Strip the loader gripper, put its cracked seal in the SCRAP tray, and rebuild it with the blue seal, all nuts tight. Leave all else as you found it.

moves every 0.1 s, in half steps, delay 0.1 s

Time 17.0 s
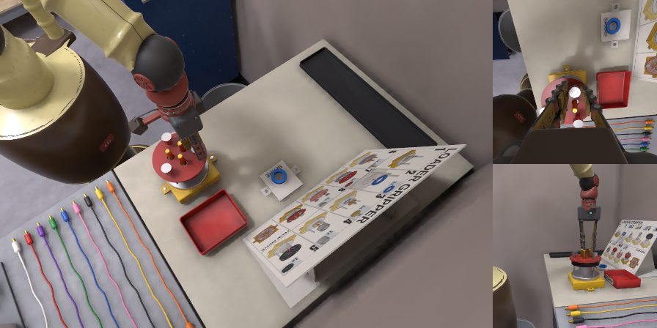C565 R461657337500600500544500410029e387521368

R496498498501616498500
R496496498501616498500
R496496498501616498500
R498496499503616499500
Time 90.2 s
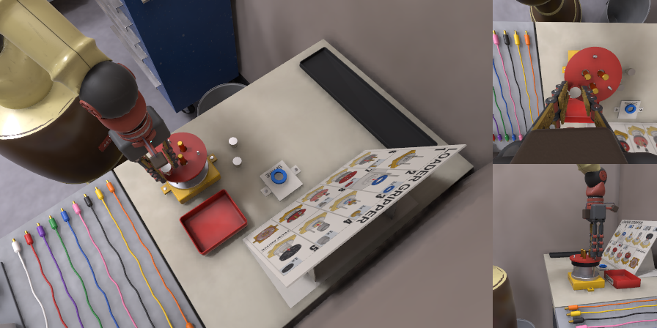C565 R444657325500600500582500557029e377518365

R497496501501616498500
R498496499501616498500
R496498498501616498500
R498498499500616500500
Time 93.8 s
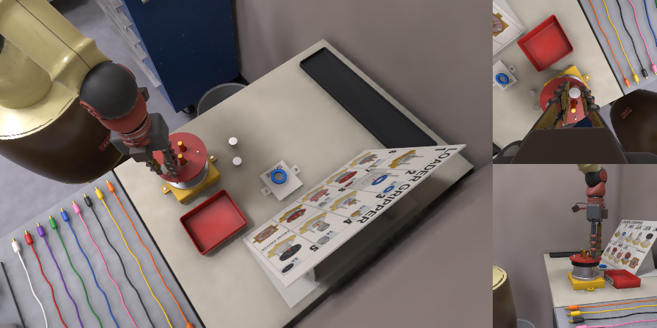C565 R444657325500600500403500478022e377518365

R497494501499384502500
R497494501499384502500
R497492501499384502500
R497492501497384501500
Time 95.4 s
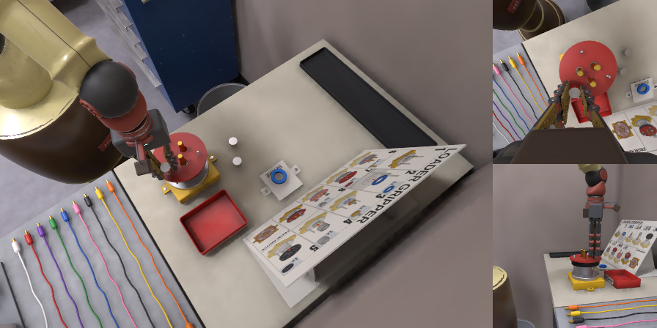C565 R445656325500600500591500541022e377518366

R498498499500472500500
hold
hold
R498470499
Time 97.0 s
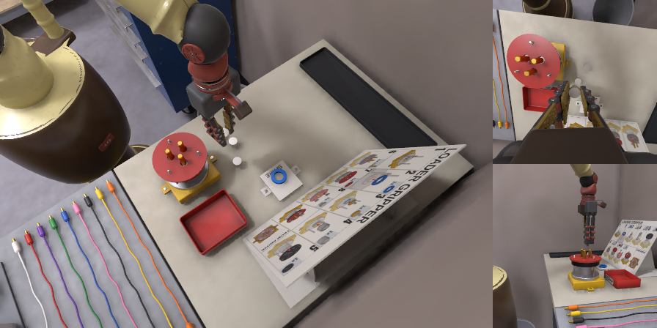C565 R481652345498600500570501571022e397525371

R566560539502496496500
R547578527
R530590517499498497500
R514592508499498497500
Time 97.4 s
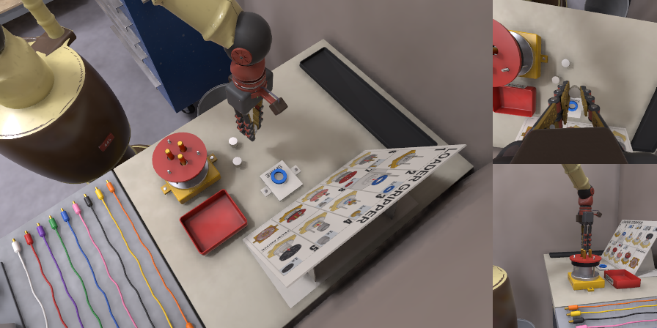C565 R495665353499600500569501573022e411536372

R502586501
R497562497502498496500
R495540496
R494526498
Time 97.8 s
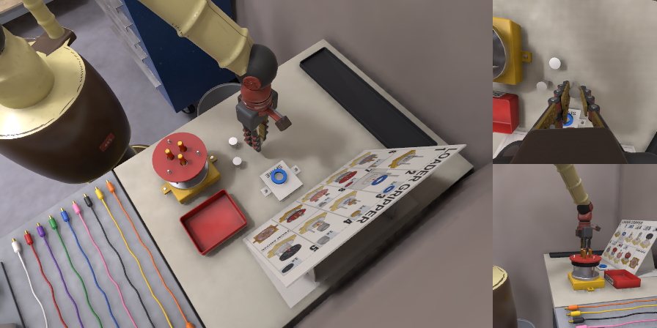C565 R498683354499600500568501573022e419545371

R496520500
R498510499
hold
hold
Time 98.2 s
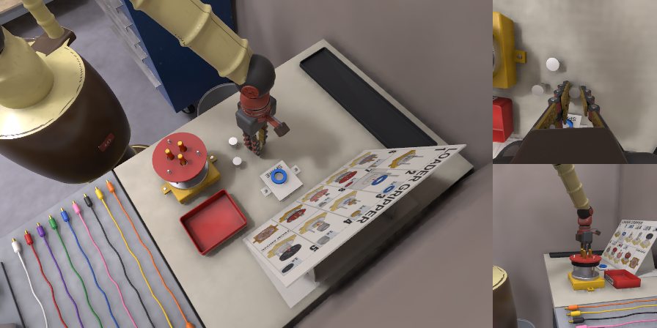C565 R497687354500600500568500574022e420547371

R498500499500500500510
hold
hold
hold
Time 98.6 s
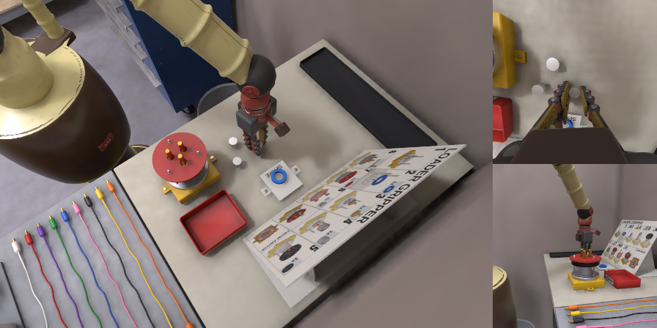C565 R497687354499600500568500574022e421548371

hold
hold
R496496498
hold
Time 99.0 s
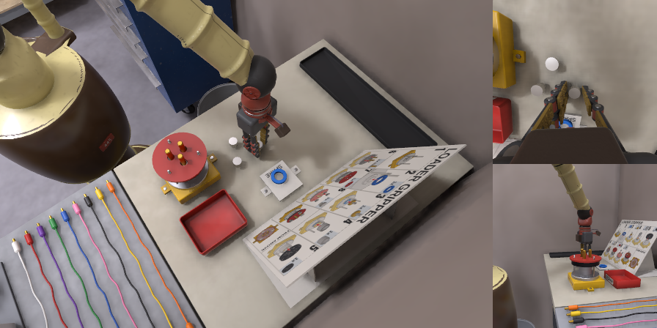C565 R498688354499600500568500574032e421548371

hold
hold
R496466498500502500500
R496432500500506500540
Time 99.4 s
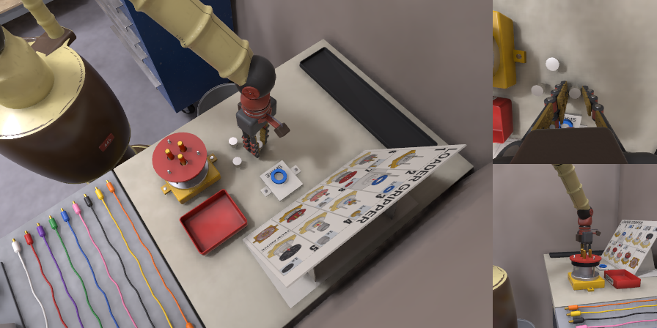C565 R497688354500600500568500574032e421548371

R488402497499516497540
R473394497500526500540
R453396493500530500540
R435410489502532501540
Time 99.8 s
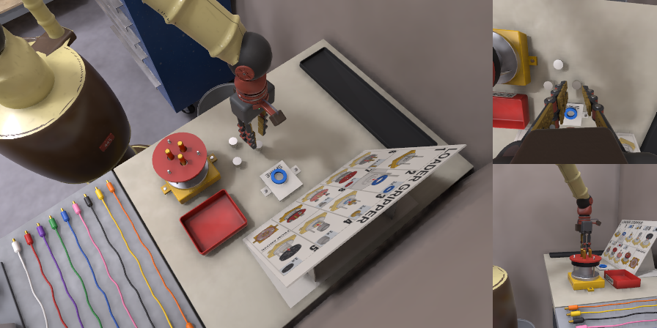C565 R495671354500600500575500566032e412538372

R413428484502532501540
R401440483501532503540
R392450482499532502540
R390454483499534502540
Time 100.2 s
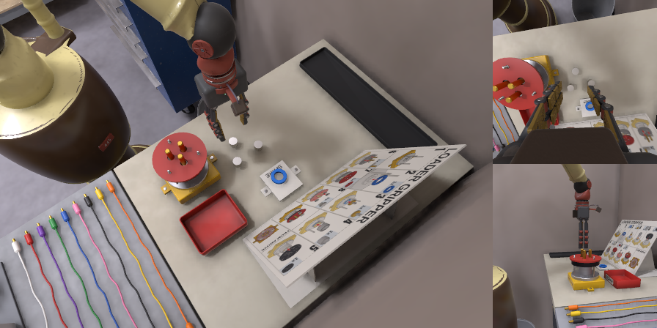C565 R479655351501600500588499547060e395524373

R390460483501532503540
R396470483501530503540
R413492484501526503540
R433514488501522503536
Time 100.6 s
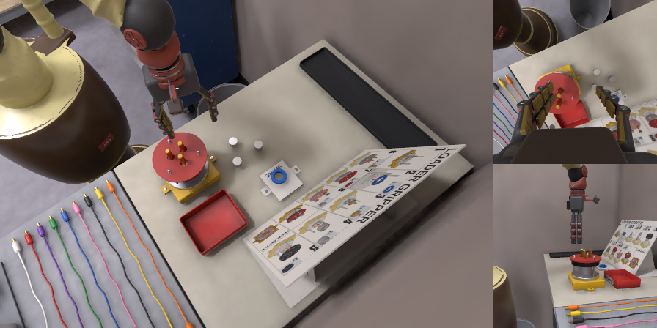C565 R457647348501600500597499526096e377515376

R459536493501518503500
R478542495499514502500
R491528496499508502500
R494508499
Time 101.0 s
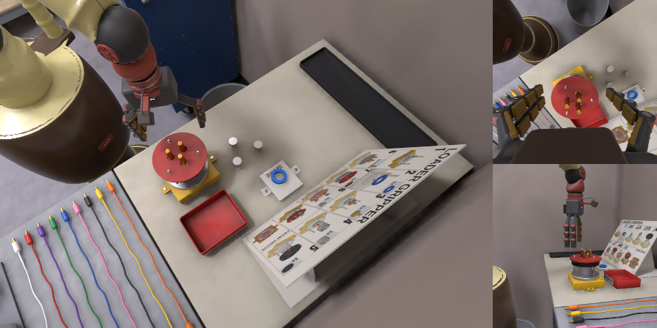C565 R448654347501600500599499512130e374515375

hold
R494496499
hold
hold
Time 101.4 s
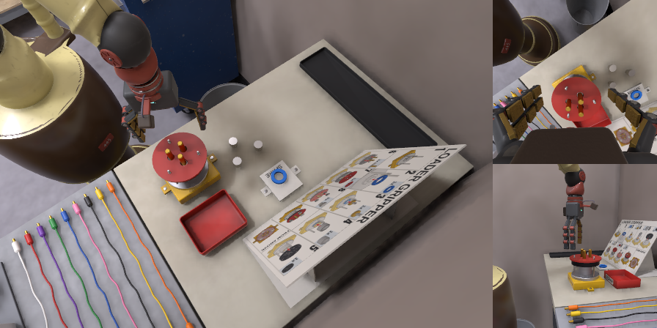C565 R447655347500600500599500511132e374515375

hold
hold
hold
R499522497
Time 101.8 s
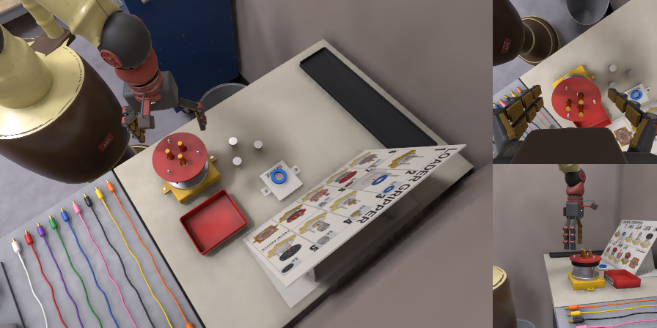C565 R447655347500600500599500511132e374515375

R499546497500502500500
R497552497
R499538497
R496528498
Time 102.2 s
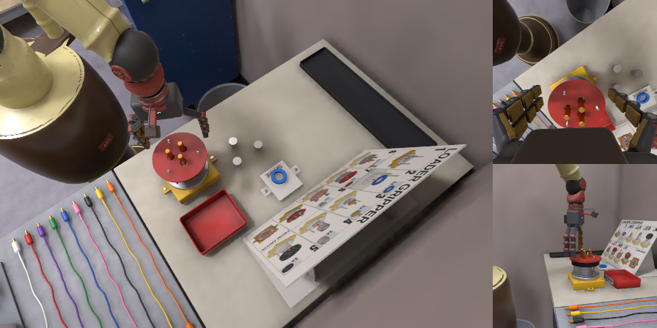C565 R448664346499600500599501510132e379518373

R496522500
R498512495
R501502487
R501498483
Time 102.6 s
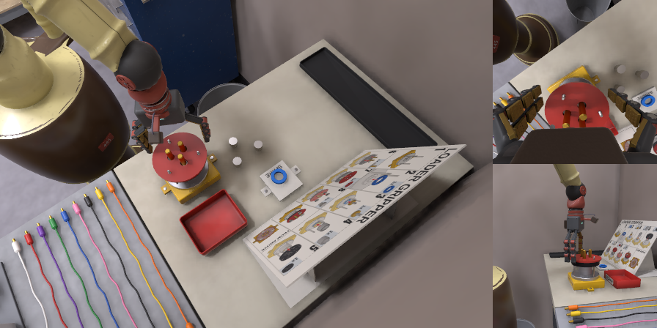C565 R448668346500600500599500510132e382521372

R500498485
R498496488
R500496491
R498496495
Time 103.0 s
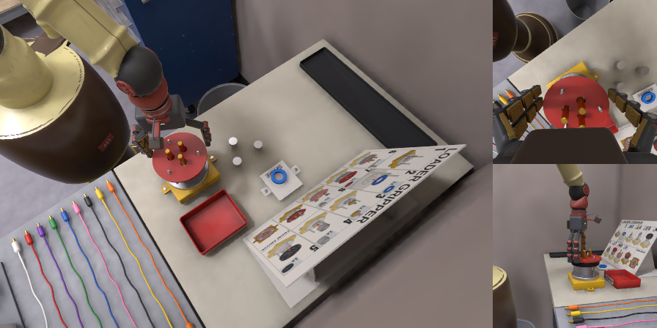C565 R448668343500600500599500510132e383521370

hold
R499496497500500500490
hold
hold
hold
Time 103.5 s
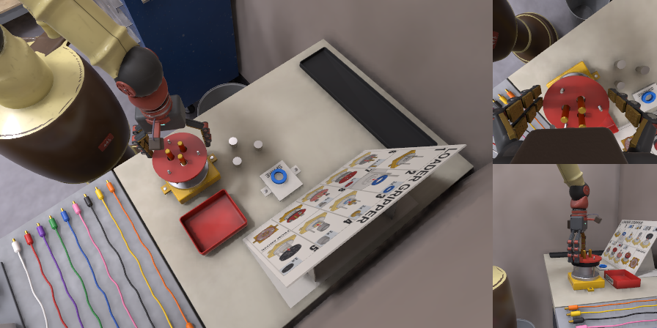C565 R448668343500600500599500510132e383521370

hold
hold
hold
hold
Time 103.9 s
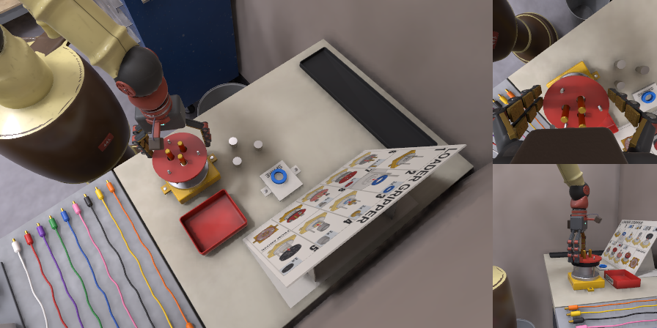C565 R448668343500600500600500510131e383521370

hold
hold
R496480498
R496458498
R498426499
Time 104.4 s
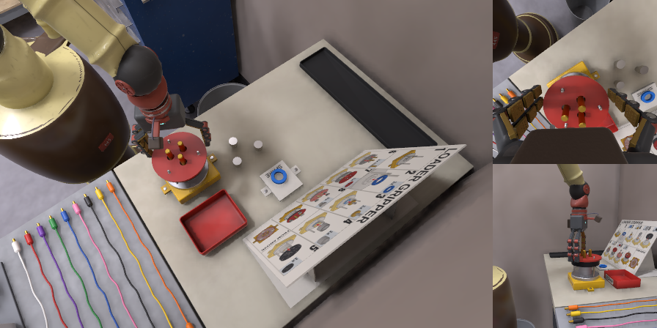C565 R448666343500600500600500510131e383521370

R496408498
R496410500
R499426502500498500500
R511454509500496500500
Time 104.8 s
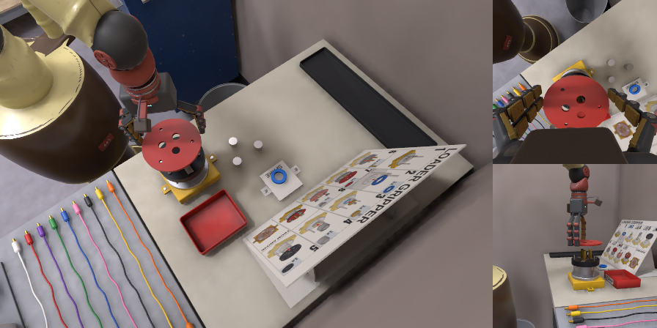C565 R448650343500600500599500510131e373515374

R525480522500492500500
R543506541500488500500
R559518556500482500500
R569524567500478500500
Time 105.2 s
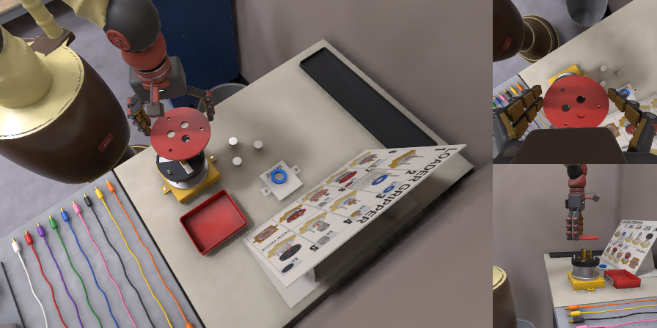C565 R455648349499600500599501517131e375514376

R574528571501478498500
R574530571502478496500
R574530571502476496500
R574528571501476498500
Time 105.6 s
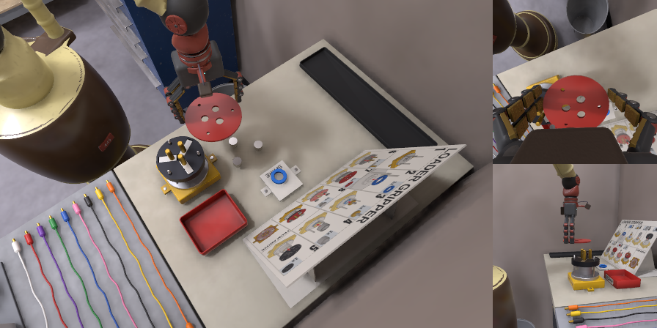C565 R471654363499600500594501533131e388520378

R574528571501476498500
R576530570502478496500
R576530570502478496500
R574528571502476496500
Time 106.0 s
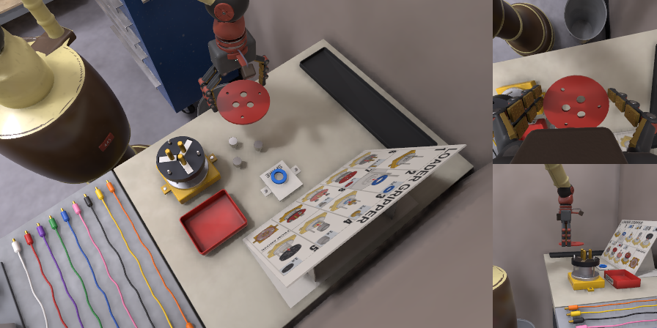C565 R487662378499600500588501548131e402528383

R574528571502476496500
R574528571502478496500
R575530569501478498500
R571538568499478497500
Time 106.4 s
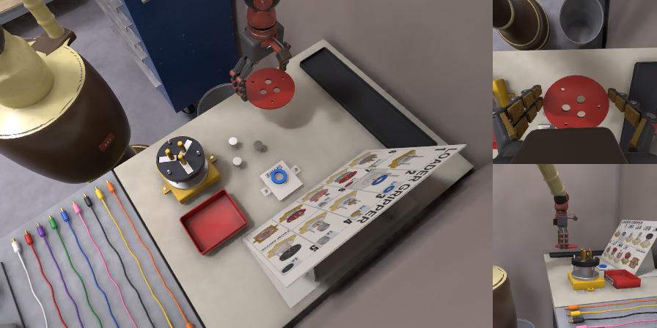C565 R503669393499600500578501562131e415538390

R565546561500478496500
R548552545502480496500
R528554525502484496500
R510560511
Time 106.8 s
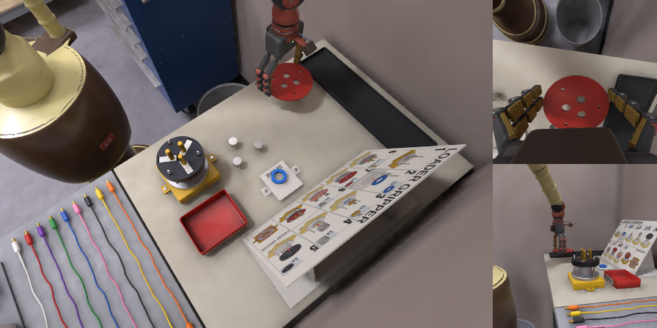C565 R516680404498600500568501573131e427551396

R501562503
R498550499
R499534497
R496522498
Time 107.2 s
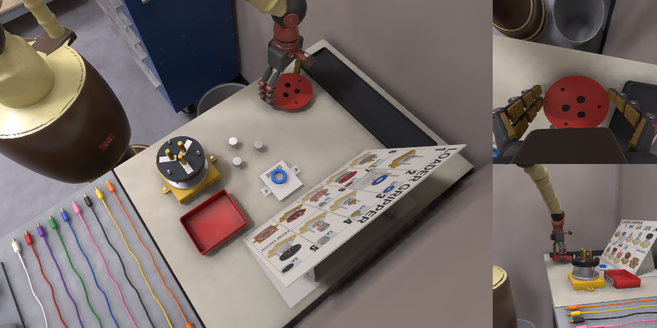C565 R517692405500600500567500575131e432559397

R494518498
R496508498
hold
hold
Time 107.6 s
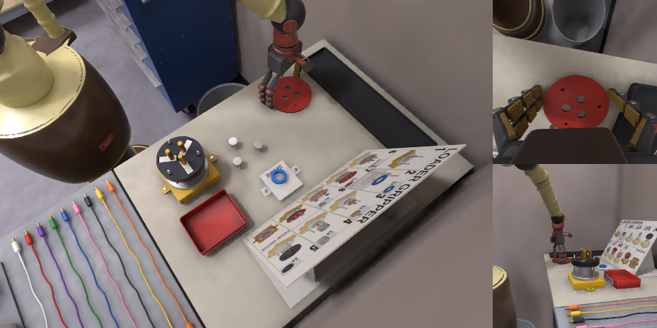C565 R517695405500600500567500575131e433562397

R498500499500500500510
hold
R495500502
R488500508
R484500511
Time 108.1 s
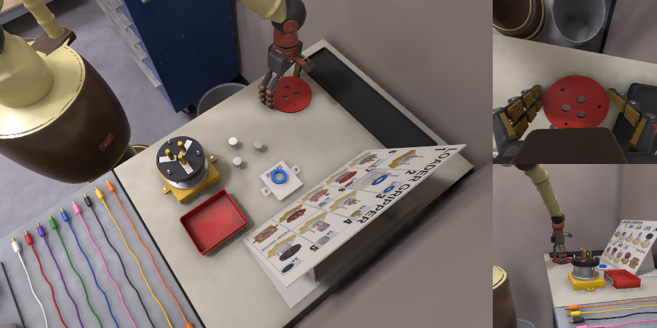C565 R517695405499600500567500575131e433562397

hold
hold
hold
hold
